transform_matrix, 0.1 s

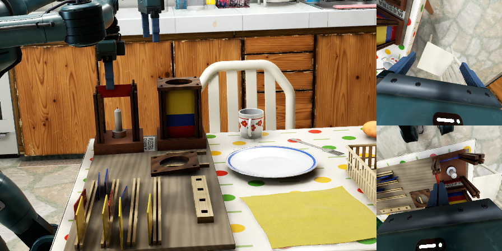R 377 46 200, 0 0 -100, -3 100 0, 1. L 486 371 279, 1 0 -100, -26 97 0, 110. Base. Camera 515 -1469 532, 4 96 -29, 100 -5 -3
right matrix: -0.999 -0.034 -0.001 0.377 -0.034 0.999 0.002 0.046 0.001 0.002 -1.000 0.200; gripper: 0.001
left matrix: -0.965 -0.261 0.009 0.486 -0.261 0.965 0.000 0.371 -0.009 -0.002 -1.000 0.279; gripper: 0.110
base: 0.000 0.000 0.000

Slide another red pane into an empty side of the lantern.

right matrix: -0.999 -0.033 -0.002 0.377 -0.033 0.999 0.002 0.046 0.002 0.002 -1.000 0.173; gripper: 0.000
left matrix: -0.965 -0.261 0.009 0.487 -0.261 0.965 0.000 0.371 -0.009 -0.002 -1.000 0.279
